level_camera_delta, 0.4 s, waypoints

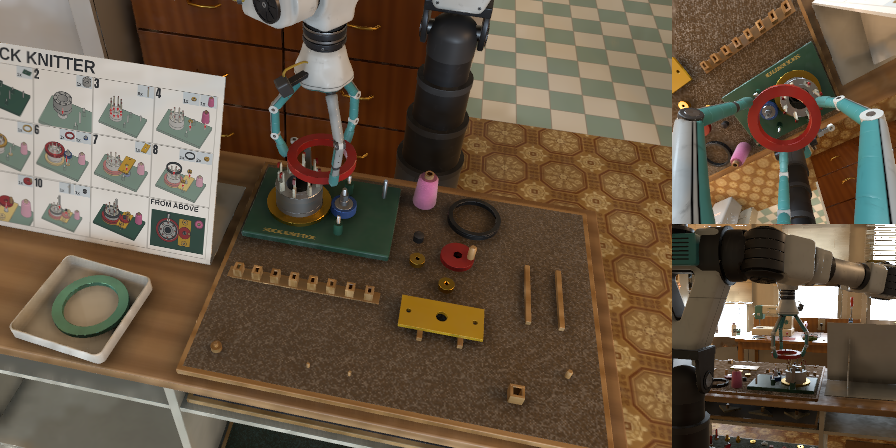R 2 640 759, 0 100 0, -32 0 95, 106, tips 0 -58 199, 51 30 200, -52 30 199. Base. Camera 1583, 3 72 69, 100 -4 0

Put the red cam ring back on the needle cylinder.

R463535505500500501485t500515499i480488499m521487499 B500500500
